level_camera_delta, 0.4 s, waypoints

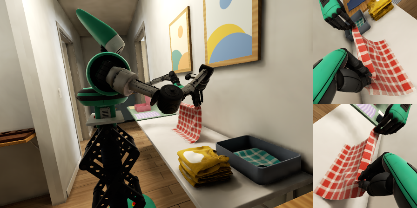R 232 172 931, 0 100 0, -23 0 97, 0, tips 15 42 124, 22 53 126, 3 49 126, -12 47 122, -27 49 109. L 161 173 1162, 0 100 0, -36 0 93, 0, tips 15 -41 125, 21 -53 126, 5 -49 127, -13 -47 122, -28 -49 109. Base. Camera 408, -1 16 99, 100 9 0

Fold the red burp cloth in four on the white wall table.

R535539511500500499500t506538477i497477489m502487493r500501500l500500500 L535538511500500499500t506461478i498524489m500513493r500500500
